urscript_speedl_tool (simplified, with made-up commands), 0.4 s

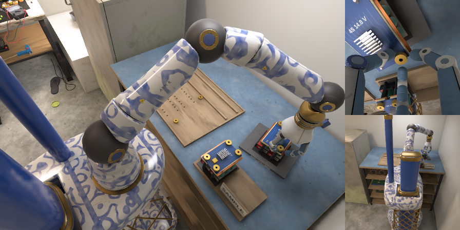R 379 633 357, -1 100 0, -29 0 -96, 29, tips 0 -23 147, 19 11 147, -19 11 147. Base. Camera 1597, 1 79 61, 100 -2 0

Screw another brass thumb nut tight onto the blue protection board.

speedl(in_tool([0.001, 0.000, 0.015, 0.00, 0.00, 0.00]), a=5)
rq_move(203)
set_thumb([0.000, 0.000, 0.000])
set_index([0.000, 0.000, 0.000])
set_middle([0.000, 0.000, 0.000])
set_base([0.000, 0.000, 0.000])
